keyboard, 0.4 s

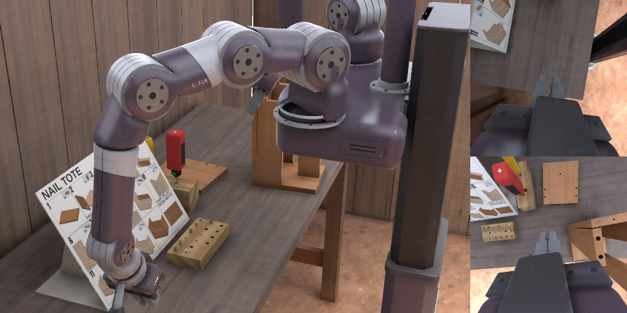R 47 621 1648, -42 90 14, 32 0 95, 6. L -166 774 1016, 18 85 49, 93 1 -36, 13. Base. Camera 1663, 0 42 91, 100 0 0

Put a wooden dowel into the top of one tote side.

R> d34 r49 w62 q1 x6
